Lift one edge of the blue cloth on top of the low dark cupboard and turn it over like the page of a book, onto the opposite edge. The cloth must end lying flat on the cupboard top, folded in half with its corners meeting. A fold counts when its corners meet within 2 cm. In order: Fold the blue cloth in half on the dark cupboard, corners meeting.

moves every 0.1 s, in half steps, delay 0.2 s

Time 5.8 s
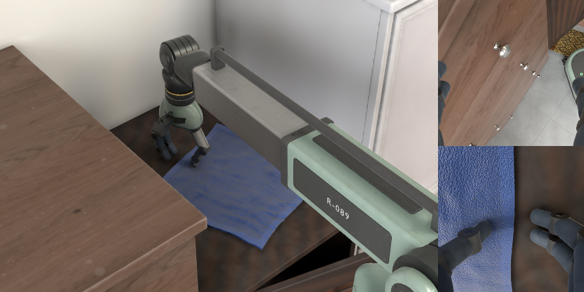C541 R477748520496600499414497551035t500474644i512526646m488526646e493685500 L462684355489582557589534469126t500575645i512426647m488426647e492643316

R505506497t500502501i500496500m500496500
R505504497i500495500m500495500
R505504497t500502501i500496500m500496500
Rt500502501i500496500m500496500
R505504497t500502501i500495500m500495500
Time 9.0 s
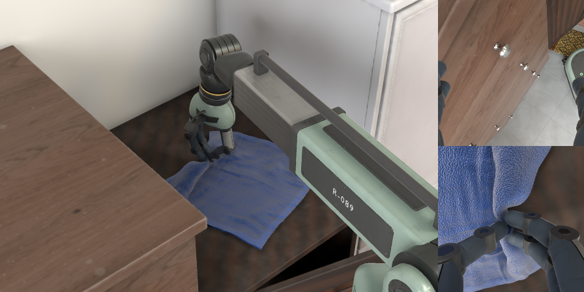C541 R493738511485599508415483550000t500488644i512502646m488503646e515677485 L462684355489582557589534469126t500575645i512426647m488426647e492643316

hold
hold
hold
R500498500
hold
hold
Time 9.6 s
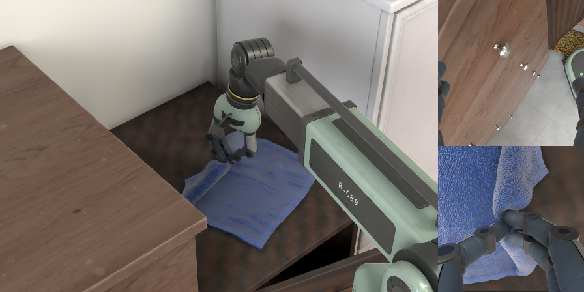C541 R500735508481598510416479549000t500488644i512502646m488503646e523675479 L462684355489582557589534469126t500575645i512426647m488426647e492643316

R525502484503500505500
R552506469507500511500
R577510454509500515500
R586512448509500515500
R581516452504500508500
R568524459496500499500
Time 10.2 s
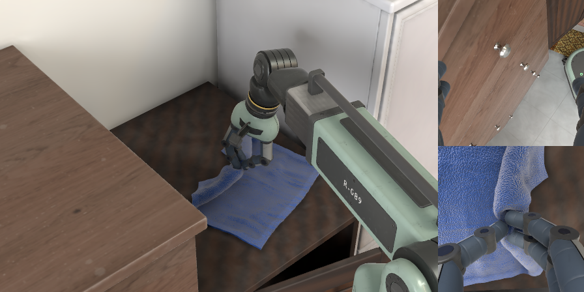C541 R510737502475596514417471548000t500488644i512502646m488503646e535677470 L462684355489582557589534469126t500575645i512426647m488426647e492643316

R555532469487500490500
R541534476481500485500
R525526487484498488500
hold
R504504498
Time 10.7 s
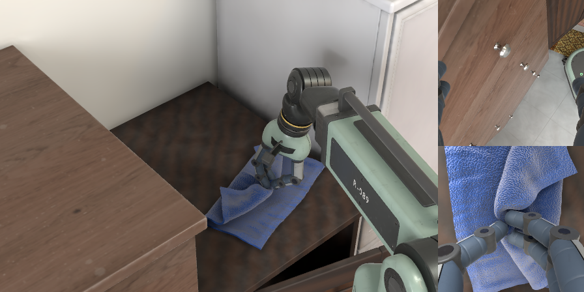C541 R522743495479597507416478550000t500488644i512502646m488503646e542681467 L462684355489582557589534469126t500575645i512426647m488426647e492643316

hold
hold
hold
R502502491
R507506485t500515493i500488494m500487493
R509510479t500508496i500497497m500496496
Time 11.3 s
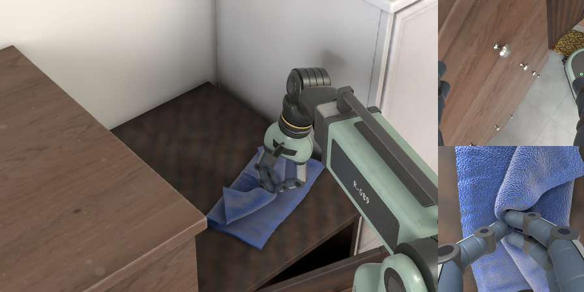C541 R522743495480598506416480550000t500488644i512502646m488503646e542682467 L462684355489582557589534469126t500575645i512426647m488426647e492643316

R510510477t500493500i500514500m500513500
R508508483t500483502i500521501m500521501
Rt500480502i500525501m500525501
Rt500487502
R500496500t500495500i500509500m500509500
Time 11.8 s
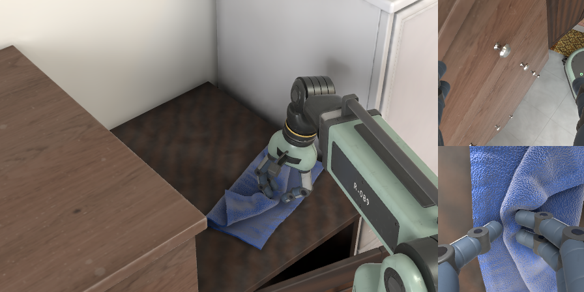C541 R524745491480598506416480550029t500475645i512520646m488521647e544683464 L462684355489582557589534469126t500575645i512426647m488426647e492643316

R499474502493500499500
R499452502484500500500
R498434503477498500500
R495424503476498499500
R488418503473496499500
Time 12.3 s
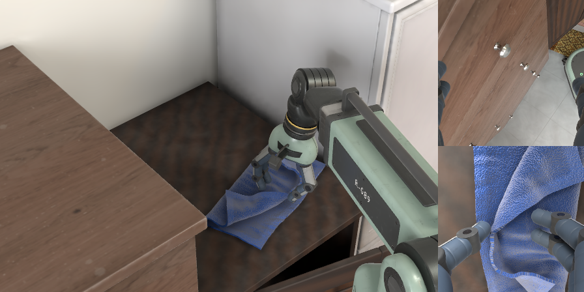C541 R524739491480598499416483551043t500470645i512529646m488529647e544679468 L462684355489582557589534469126t500575645i512426647m488426647e492643316

R478414503470496499500
R466410504469496501500
R458410505467498500500
R458420505470498499500
R465436506476498499500
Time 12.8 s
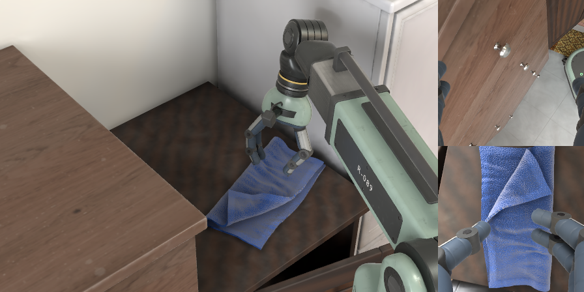C541 R519722491481596478414494551043t500470645i512529646m488529647e539666481 L462684355489582557589534469126t500575645i512426647m488426647e492643316

R478458503
hold
hold
hold
hold
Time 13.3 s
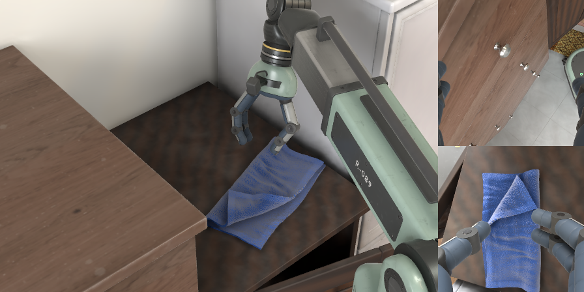C541 R515713492481593468414500551043t500470645i512529646m488529647e534660488 L462684355489582557589534469126t500575645i512426647m488426647e492643316

R500518497497512490500
R499536494496522479500
R499550492495532471500
R500556490496534466500
R502556491494536465500
R500556490494536465500
